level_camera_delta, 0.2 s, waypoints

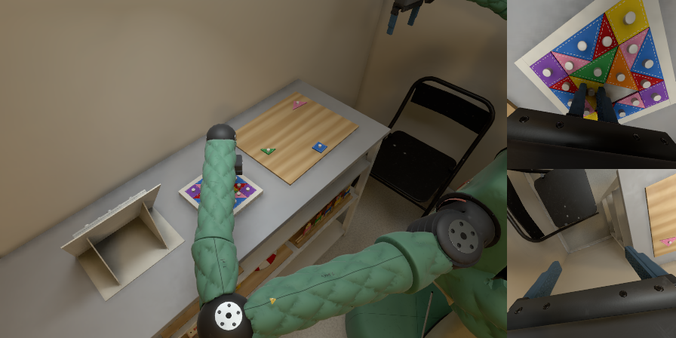R 549 606 1245, 0 100 0, -81 0 -58, 110. L -94 879 708, 0 100 0, -100 0 -3, 19. Camera 912, 0 75 66, 100 1 0

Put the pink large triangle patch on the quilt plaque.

R501500500500500500500 L500485501500498501500
